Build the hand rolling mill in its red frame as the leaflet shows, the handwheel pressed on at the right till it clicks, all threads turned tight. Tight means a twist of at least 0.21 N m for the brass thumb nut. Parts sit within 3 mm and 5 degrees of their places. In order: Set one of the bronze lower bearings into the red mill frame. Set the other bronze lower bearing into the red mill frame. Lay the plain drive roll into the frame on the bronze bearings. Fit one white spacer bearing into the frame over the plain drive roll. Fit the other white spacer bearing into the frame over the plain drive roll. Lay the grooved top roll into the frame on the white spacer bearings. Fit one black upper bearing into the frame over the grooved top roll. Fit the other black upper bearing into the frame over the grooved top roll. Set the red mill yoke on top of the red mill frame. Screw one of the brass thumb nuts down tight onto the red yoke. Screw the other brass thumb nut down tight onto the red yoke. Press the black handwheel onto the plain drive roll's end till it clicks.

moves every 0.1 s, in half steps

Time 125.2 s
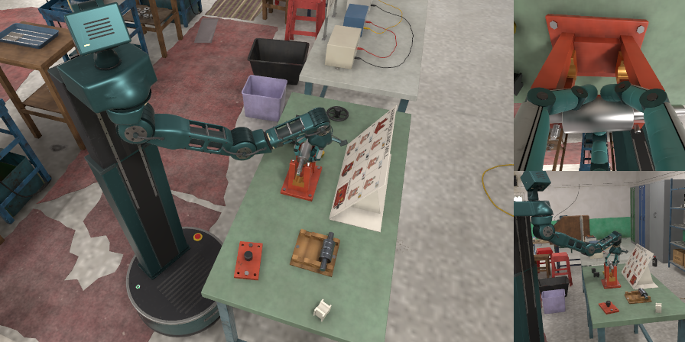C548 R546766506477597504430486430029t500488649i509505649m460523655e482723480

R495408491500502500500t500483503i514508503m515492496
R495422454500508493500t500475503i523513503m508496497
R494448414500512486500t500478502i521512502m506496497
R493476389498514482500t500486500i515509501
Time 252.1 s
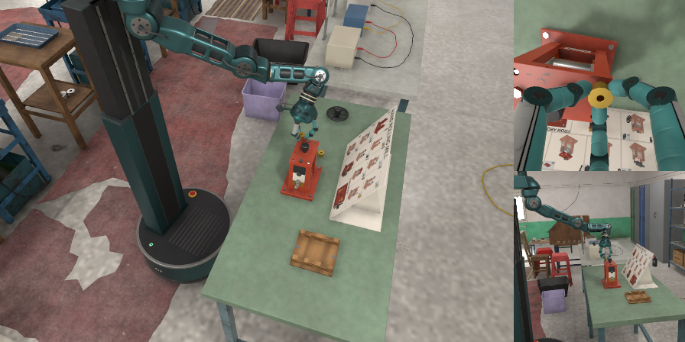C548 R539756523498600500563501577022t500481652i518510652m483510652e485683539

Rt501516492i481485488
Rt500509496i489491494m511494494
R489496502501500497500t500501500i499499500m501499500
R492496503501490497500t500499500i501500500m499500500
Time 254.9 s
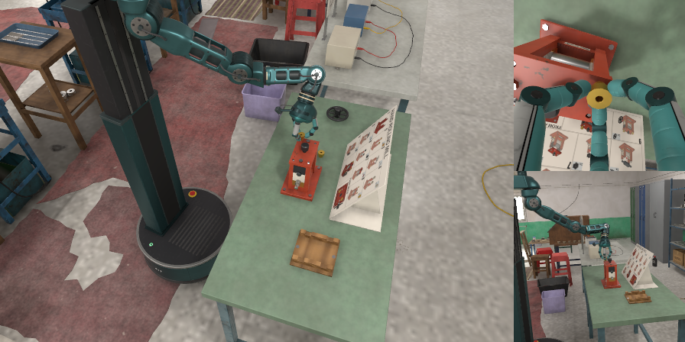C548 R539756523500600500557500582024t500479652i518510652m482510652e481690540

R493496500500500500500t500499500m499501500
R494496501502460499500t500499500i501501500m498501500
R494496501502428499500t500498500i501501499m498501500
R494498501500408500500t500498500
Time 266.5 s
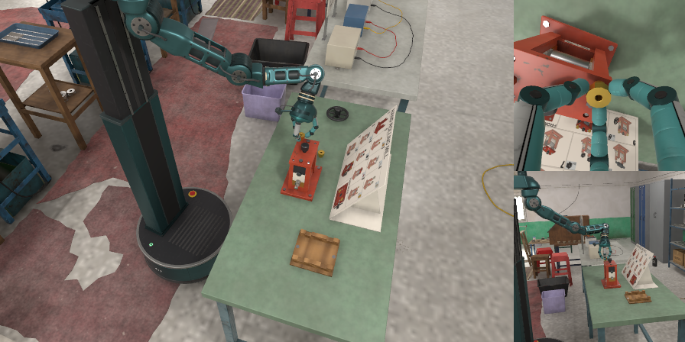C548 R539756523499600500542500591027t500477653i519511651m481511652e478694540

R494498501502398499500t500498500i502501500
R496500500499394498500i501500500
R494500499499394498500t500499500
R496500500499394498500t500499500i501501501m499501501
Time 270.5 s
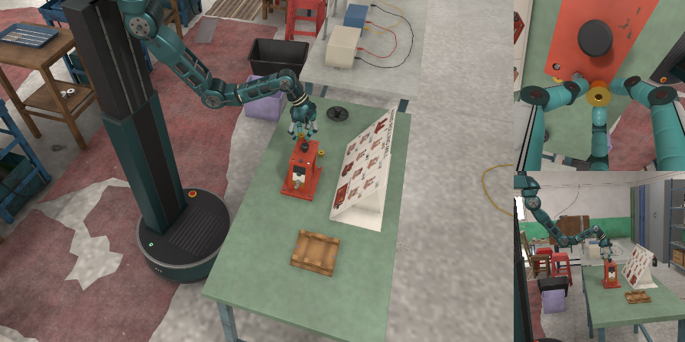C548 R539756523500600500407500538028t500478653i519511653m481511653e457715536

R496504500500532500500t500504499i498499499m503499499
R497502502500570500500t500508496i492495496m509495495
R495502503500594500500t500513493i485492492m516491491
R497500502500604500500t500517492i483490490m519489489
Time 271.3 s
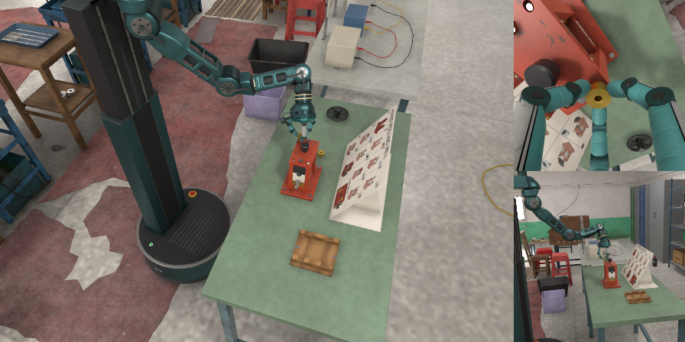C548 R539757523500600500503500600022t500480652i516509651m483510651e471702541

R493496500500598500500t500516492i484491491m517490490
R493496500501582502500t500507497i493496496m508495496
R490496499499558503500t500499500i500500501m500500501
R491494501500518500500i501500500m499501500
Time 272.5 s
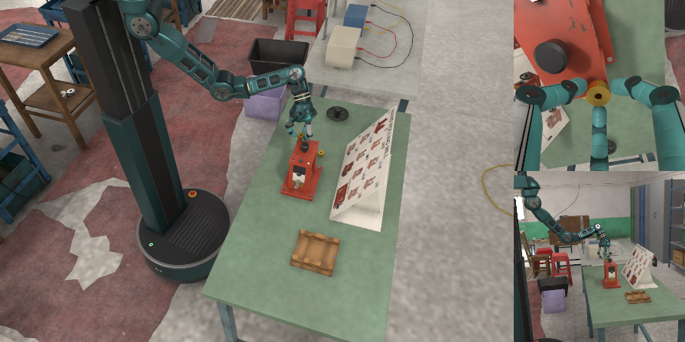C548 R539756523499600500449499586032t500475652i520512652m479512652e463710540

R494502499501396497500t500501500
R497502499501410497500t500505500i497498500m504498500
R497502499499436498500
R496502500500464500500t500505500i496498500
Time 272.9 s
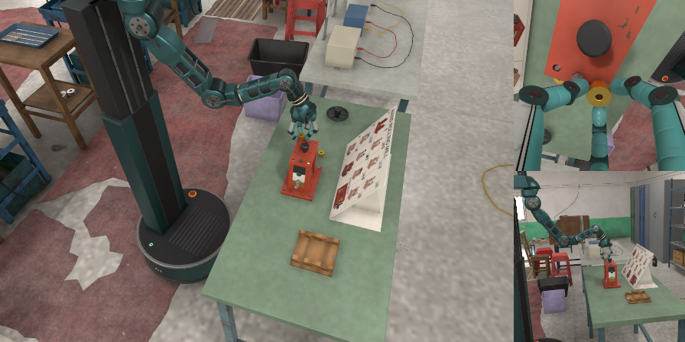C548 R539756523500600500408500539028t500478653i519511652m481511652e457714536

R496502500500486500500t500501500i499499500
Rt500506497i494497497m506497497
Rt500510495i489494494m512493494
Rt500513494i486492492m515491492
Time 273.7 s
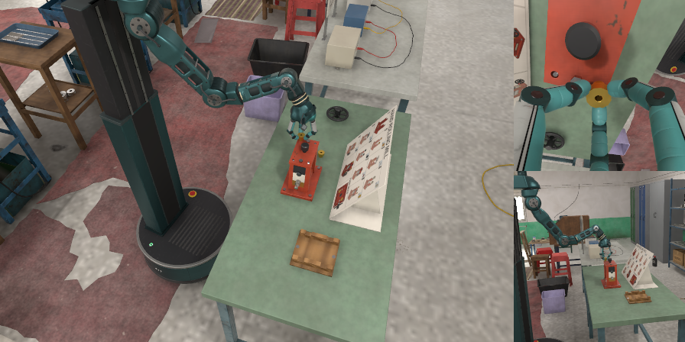C548 R539756523500600500421500562023t500480652i517510651m483510651e458714537

R497500502500602500500t500513494i486492493m515491492
R497500502498606501500t500515493i484491491m517490490
R497500502498606501500t500516492i482490490m519489489
R495500503498606501500
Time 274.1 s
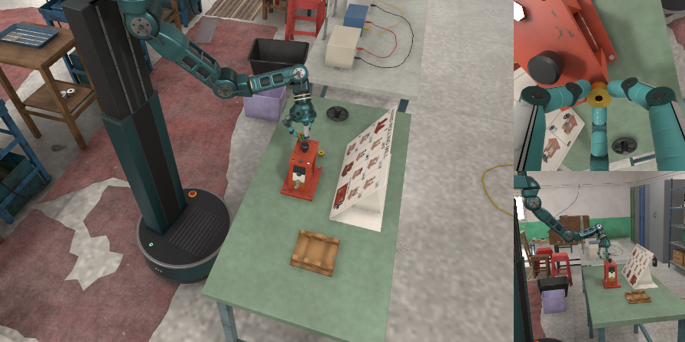C548 R539757523500600500487500599022t500480652i516509651m483510651e467706541

R494498501501604502500
R494498501501600502500
R493498500498588501500t500509496i490494495m511494495
R491496501498566501500t500501500i499499500m501499500
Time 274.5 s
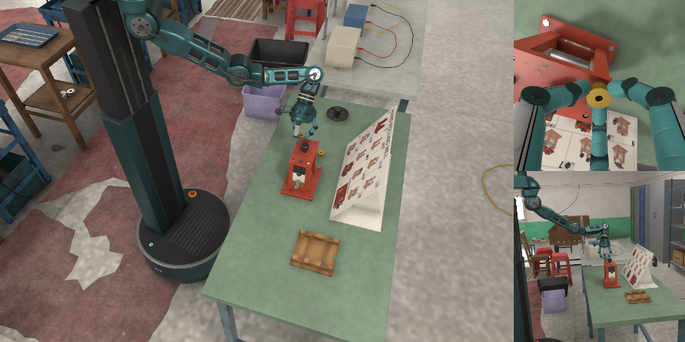C548 R539757523500600500553500585023t500480652i517510651m483510651e480692540

Rt500499500i501500500m499500500
R491496501502488499500t500498500i501501500m499501500
R493496500502450499500t500498499i501501499m498501499
R494498501500420500500
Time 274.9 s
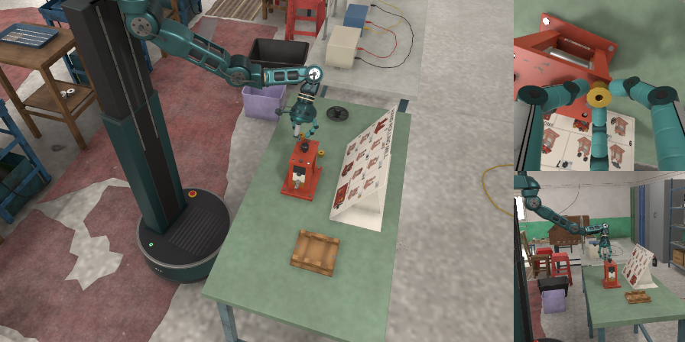C548 R539756523500600501539499592028t500477652i519511651m481511651e479693540

R494498501499402498500t500499500i501501500
R494498501499396498500
R496500500499394498500
R496502500500394500500t500499500m499500501
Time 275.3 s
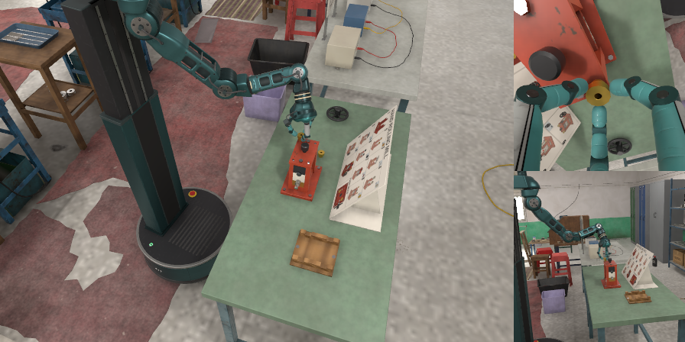C548 R539756523499600500463499593029t500476652i519511651m480512651e467707541

R494502499500394500500
R496500500501394497500
R497502499501404497500t500503501i499499501m502499501
R497502499499428498500m503498501
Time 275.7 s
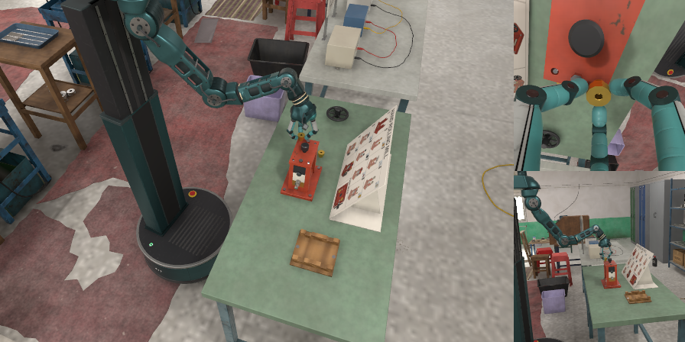C548 R539756523500600500411500545029t500477652i519511652m480512652e458714537

R497502499499464498500t500504500i498499501
R496504500500508500500t500502499i499500500m502499499
R496504500501548502500t500508497i491495496m509495495
R495502503501580502500t500514494i484491491m517490490
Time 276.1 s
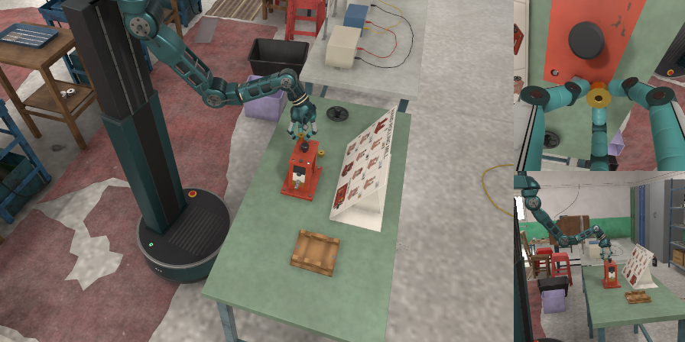C548 R539757523499600501418499558024t500479652i517510652m482510652e458714537

R495500503500598500500t500514493i483490490m518490490
R497500502500606500500t500516492i483490490m518489490
R497498502498606501500t500516492i482490490m519489489
R497498502498608501500
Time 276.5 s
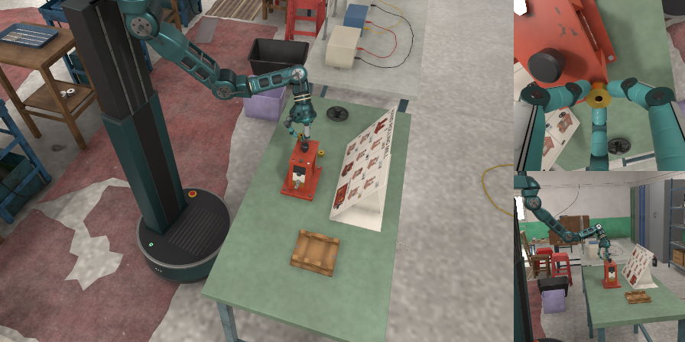C548 R539757523500600501481499598022t500480652i516509651m483510651e466707540

R496498500498606501500
R494496501498600501500
R493496500498592501500t500511495i487493493m514492493
R491496501498572501500t500503498i496498498m504498498
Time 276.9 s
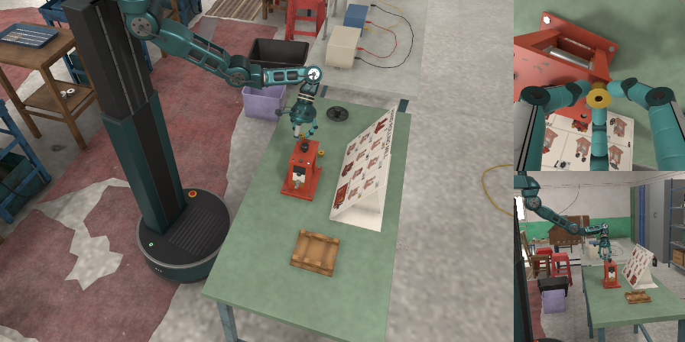C548 R539757523500600500550500587022t500480652i516509651m483510651e479693540

R491494501500544500500t500499500i501500500m499500500
R491494501502500499500t500499500m499501500
R491494501502460499500t500499500i501501500m499501500
R493498500500428500500t500498500i501501500m498501500
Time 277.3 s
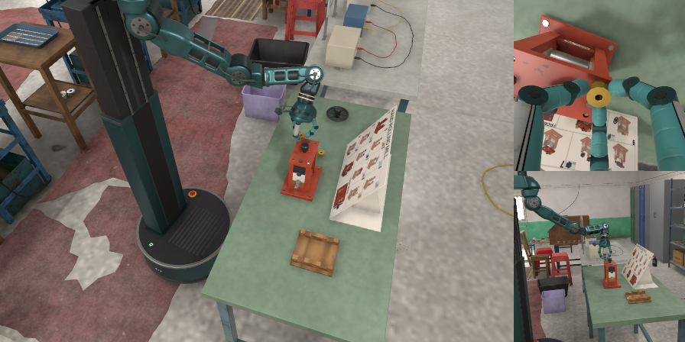C548 R539756523500600501543499590027t500478652i519511652m481511652e480692540

R494498501500408500500
R494498501499398498500
R496500500499394498500i501501500
R496502500500394500500t500499500i502501500m499501500
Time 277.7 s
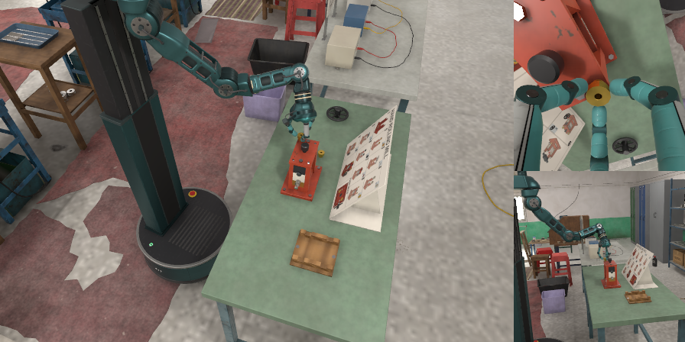C548 R539756523499600500469499595030t500476652i520511652m480512652e468706541

R496502500500394500500
R494502499501394497500i502501501m498501501
R494502499501398497500t500502501i499499501m501499501
R496502500499422498500t500504501i497498501m503498501
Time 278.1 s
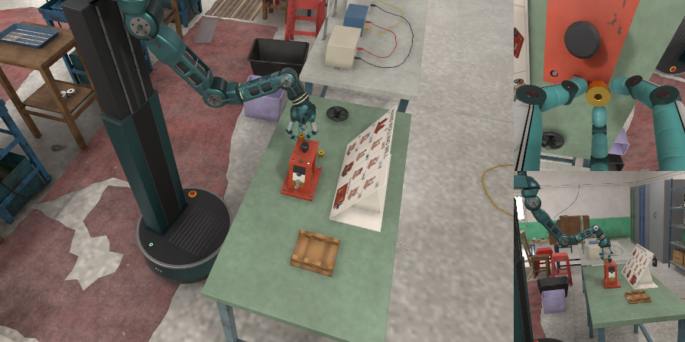C548 R539756523500600500413500549031t500476652i521512653m479512653e458714537

R497502499499448498500t500504500i496498500m504498500
R497502499500472500500i498499500
Rt500505497i494497497m506496497
Rt500512494i486492492m514492492
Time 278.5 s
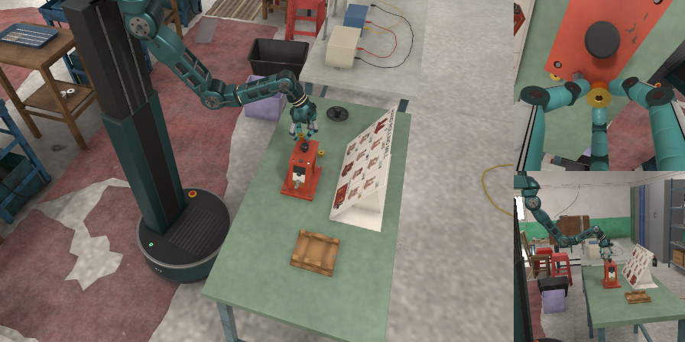C548 R539756523500600500405500532025t500479652i518510652m481511652e456715536

Rt500517492i479488488m522488487
R497500502502504499500i481489489
R495500503500522500500t500511496i488493494m514492493
R495500503500546500500
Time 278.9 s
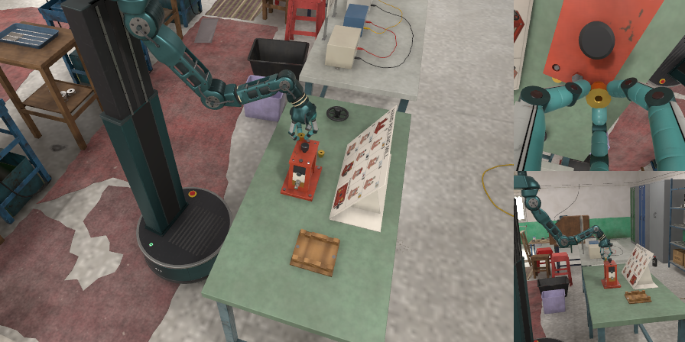C548 R539757523500600500410500543023t500479652i516509651m482510652e457715536

R495500503500574500500
R495500503500594500500t500513494i486492492m516491491
R497500502499604503500t500512494i487493493m515491492
R497500502499606503500t500514494i485492492m517490491
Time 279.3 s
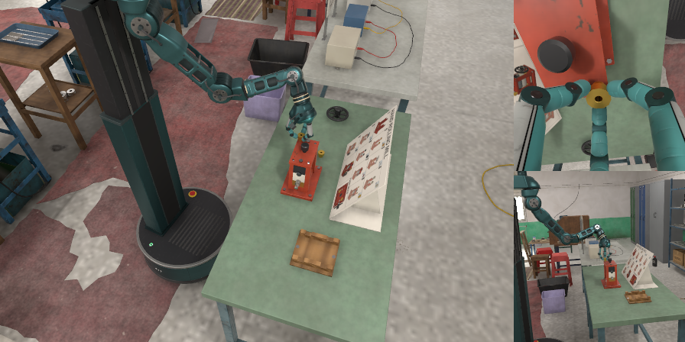C548 R539757523500600501457499590023t500480652i516509651m482510652e463710539

R497500502498608501500t500515493i483490490m519489489
R497498502498606501500i482490489m520488488
R495498503498602501500m520488488
R494498501500598500500t500513494i485491492m517490491
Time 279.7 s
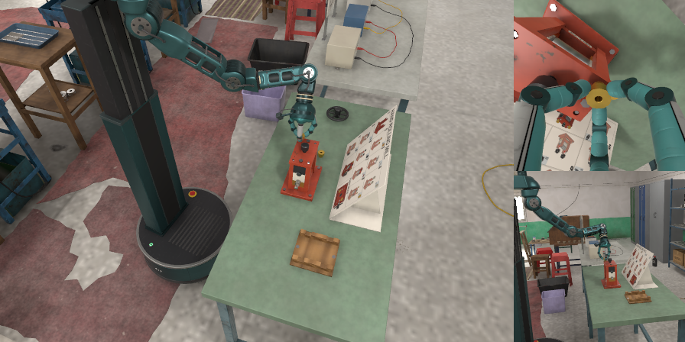C548 R539757523500600500532500595023t500480652i516509651m482510652e475699541

R493496500501578502500t500506498i493496497m507496497
R493496500499554503500t500499500i501500500m499500500
R493496500500514500500
R493496500502474499500t500498500i501501500m498501500
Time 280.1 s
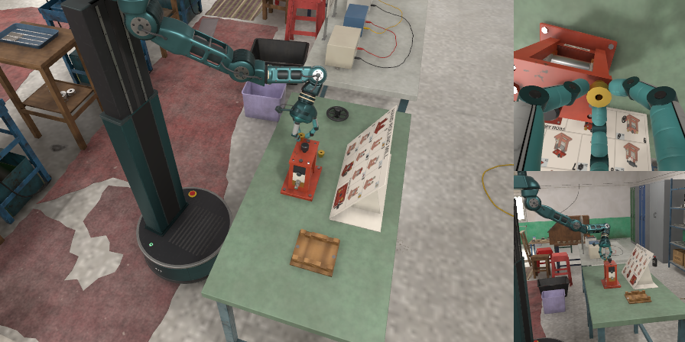C548 R539757523500600500556500583027t500478652i518511652m481511652e483687539

R491498501502436499500t500498500i501500500m498501500
R494498501502412499500m498501500
R492500503499398498500i501500499
R494498501499394498500i502501500
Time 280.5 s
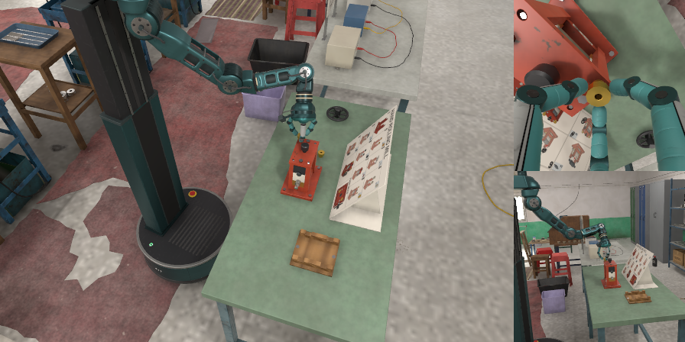C548 R539756523500600501494499600030t500476652i519511651m479512652e472702541

R496500500499394498500
R497500499500394500500t500499500i502501501m499501500
R496502500500394500500
R494502499501396497500t500501500m500500501
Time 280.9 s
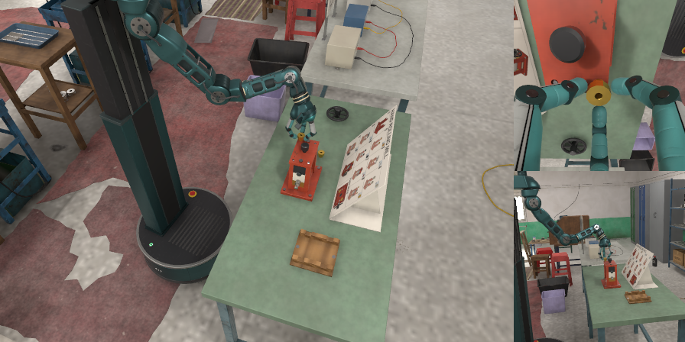C548 R539756523499600500425499567033t500475652i521512652m478513652e461712539

R494504499501414497500t500505500i496498500m503498500
R496502500499440498500
R497502502500482500500t500505500m504497500
R497504502500524500500t500501500i499499500m502499500
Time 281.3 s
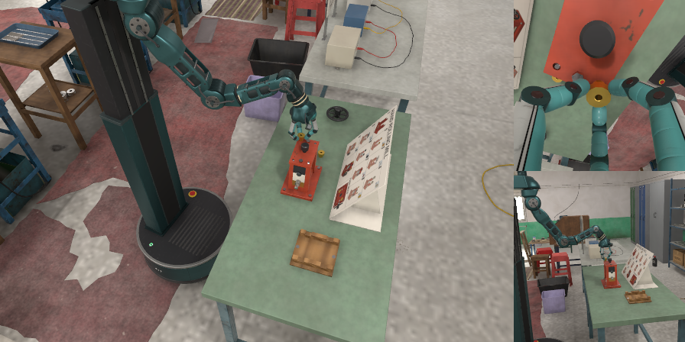C548 R539756523500600500408500538026t500479653i518510652m481511652e457715536

R497502502500562500500t500506497i494496497m506496497
R495502503501590502500t500512494i485492492m514492492
R497500502500602500500t500518491i479488488m520488488
R497500502498606501500i481489489
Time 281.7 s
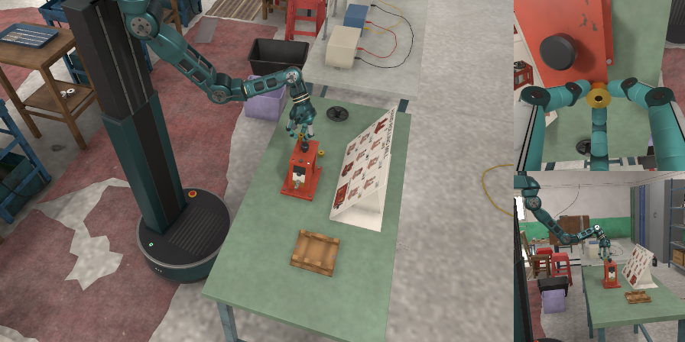C548 R539757523500600501452499588022t500480652i516509651m483510651e462711539

R497498502498606501500
R496498500498606501500
R496498500498604501500
R494496501498600501500
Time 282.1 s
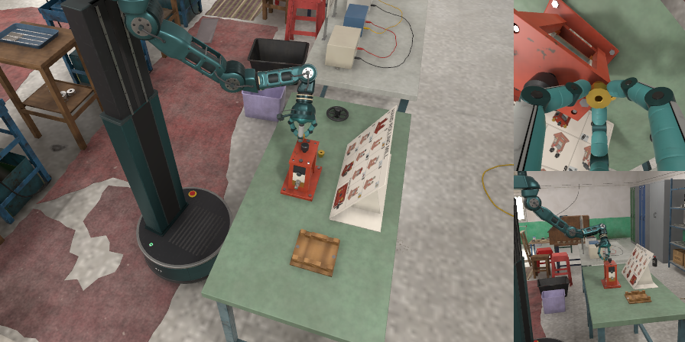C548 R539757523500600500527500596022t500480652i516509651m483510651e474699541

R493496500500586500500t500509496i490494495m510494495
R491496501500564500500t500501500i499500500m501500500
R491494501500528500500t500499500i501500500m499500500
R491494501500484500500t500498500i501501500m499501500
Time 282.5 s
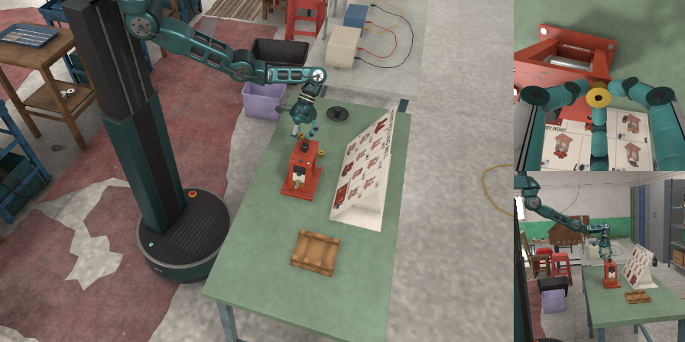C548 R539757523500600500558500581026t500478653i518510652m482511652e483687539

R493496500502444499500t500498499i501501499m498501499
R494498501502416499500i501501499
R494498501499402498500t500499500m498501500
R494498501499396498500m499500500
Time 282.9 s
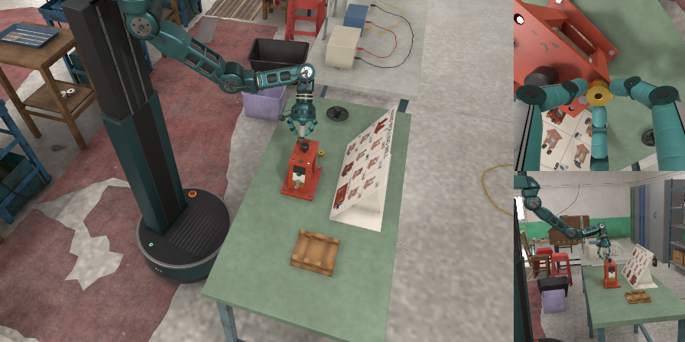C548 R539756523500600501509499600029t500476652i519511651m480511651e473701541

R493500500499396498500i501501500
R494502499499394498500t500499500i502501501m499500501
R496502500500394500500
R496502500500394500500m499501501
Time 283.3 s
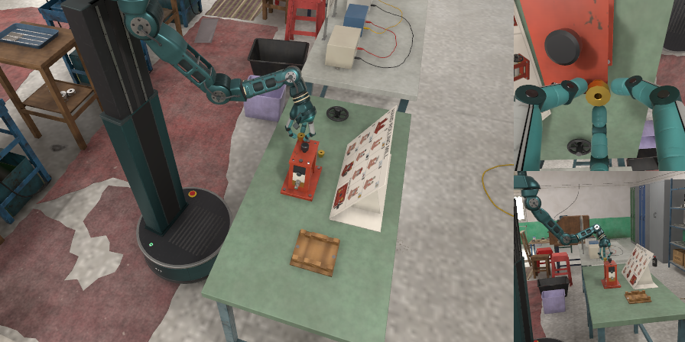C548 R539756523499600500429499571032t500475652i521512652m479512652e461711539

R496502498499406498500t500504501i497498501m502499501
R497502499501430497500m503498500
R497502499502458499500t500504500i496498500m504498500
R496502500500482500500i498499499m501499499
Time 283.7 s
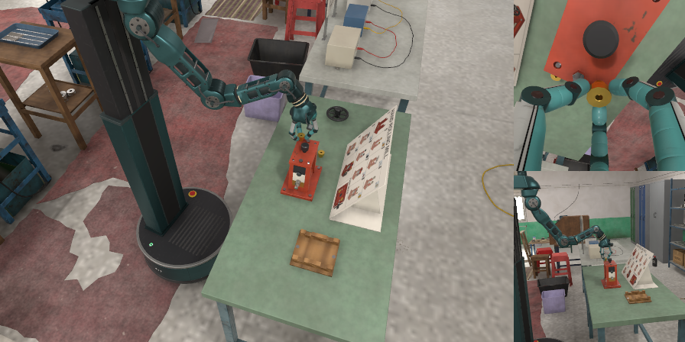C548 R539756523500600500406500533027t500478653i518511653m481511653e457715536

Rt500507497i492496496m507496497
Rt500512494i486492492m515491492
Rt500514494i485491492m516490492
R497500502500510500500t500512495i487492493m514492493
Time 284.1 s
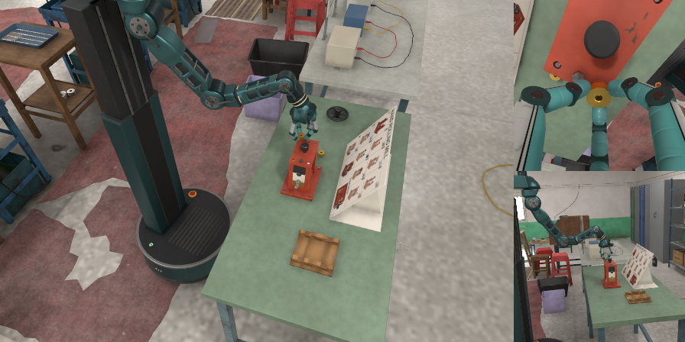C548 R539757523500600500405500533023t500480652i517510651m482510652e456715536

R497500502500530500500
R495500503500556500500
R495500503500582500500
R495500503500600500500t500512494i486492493m515491492
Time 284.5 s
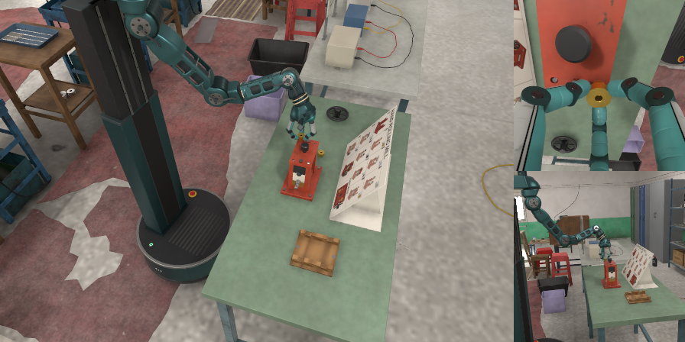C548 R539757523500600501431499573023t500480652i517510651m482510652e459713538

R497500502500606500500t500514494i484491492m517490491
R497500502498608501500t500516492i482490490m519489489
R497500502498608501500i481489489m520488488
R495500503499604503500
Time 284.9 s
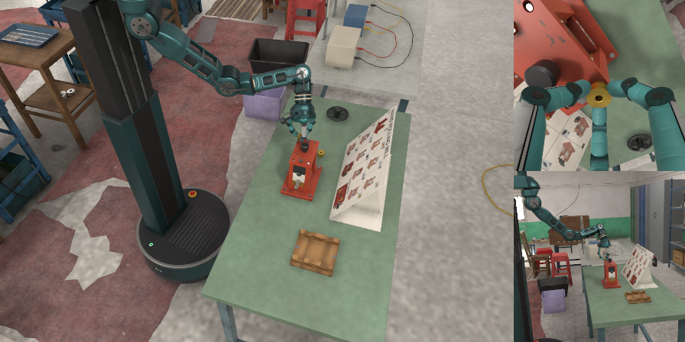C548 R539757523501600501503499600022t500480652i516509651m483510651e470704541

R494498501499598503500
R493498500499588503500t500511495i487492493m514492493
R491498501500570500500t500503498i496498498m504497498
R491496501500544500500t500499500i501500500m499500500
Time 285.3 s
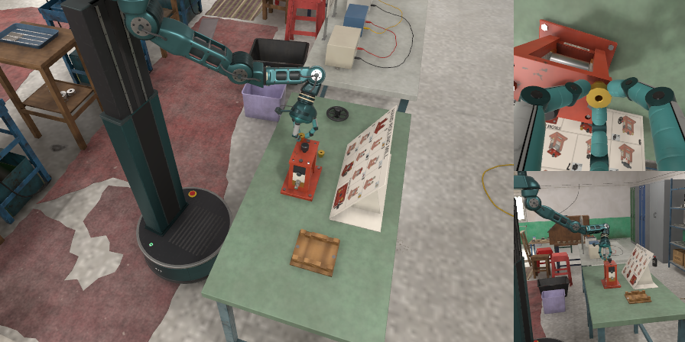C548 R539757523500600500554500584023t500480652i517510651m482510651e481690540

R491496501500500500500t500499500m499501500
R491496501500460500500t500499500i501501500m498501500
R492498503502428499500t500498500i501501500m498501500
R494498501501408497500m498501500
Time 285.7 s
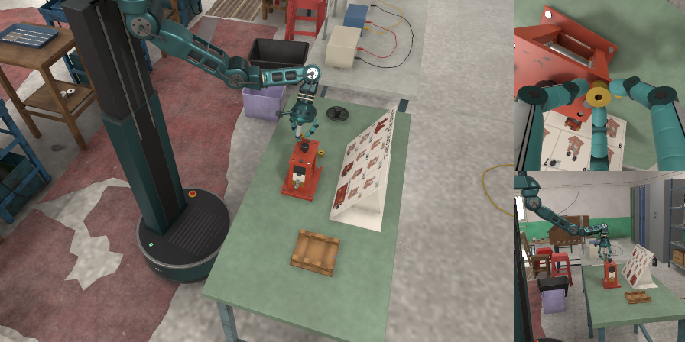C548 R539757523499600501535499594028t500477652i519511652m480511652e477695540

R494498501499398498500t500498500m499500500
R496498500499394498500i502501500
R494500499500394500500m499500500
R494502499500394500500i502501500
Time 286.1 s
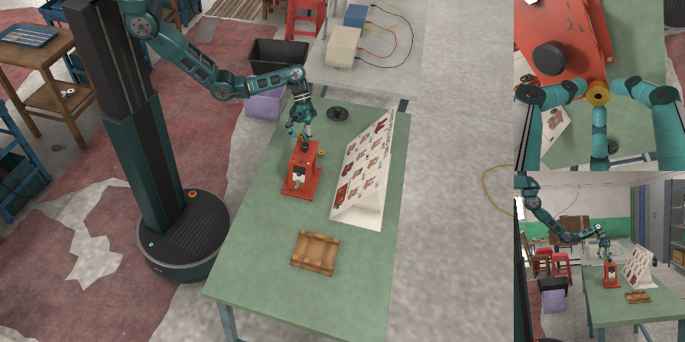C548 R539756523499600501452499587032t500475652i521512652m479512652e465708540

R496502500499394498500t500499500
R496502500501398497500t500502500i499499500m501499500
R497502499501420497500t500504500i497498500m503498500
R497502499499450498500
